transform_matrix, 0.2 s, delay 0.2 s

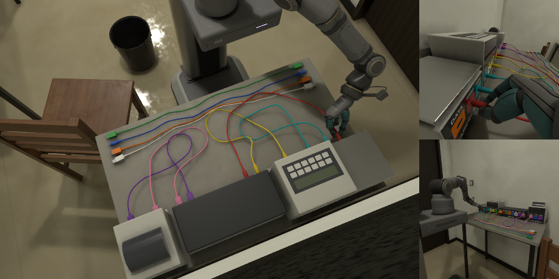R 601 171 53, 64 -7 -77, -11 -99 0, 0, tips 13 30 104, 13 48 105, 5 37 53. Base. Camera 805 -277 974, -34 8 -94, 37 93 -5
matrix: 0.760 -0.110 0.640 0.601 -0.084 -0.994 -0.072 0.171 0.644 0.001 -0.765 0.053; gripper: 0.000; thumb: 0.013 0.030 0.104; index: 0.013 0.048 0.105; middle: 0.005 0.037 0.053
base: 0.000 0.000 0.000

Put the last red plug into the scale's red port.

matrix: 0.759 -0.139 0.637 0.605 -0.103 -0.990 -0.093 0.170 0.643 0.005 -0.766 0.050; thumb: 0.017 0.049 0.096; index: 0.017 0.028 0.095
